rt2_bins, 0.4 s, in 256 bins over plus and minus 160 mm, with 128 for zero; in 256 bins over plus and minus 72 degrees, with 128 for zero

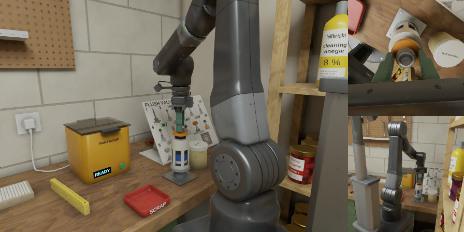R 435 -26 205, 0 0 -100, 82 -58 0, 41. Base. Camera -262 316 417, 89 -40 -21, -41 -91 0

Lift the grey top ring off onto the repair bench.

0 127 128 128 128 128 128 205 128 128 128
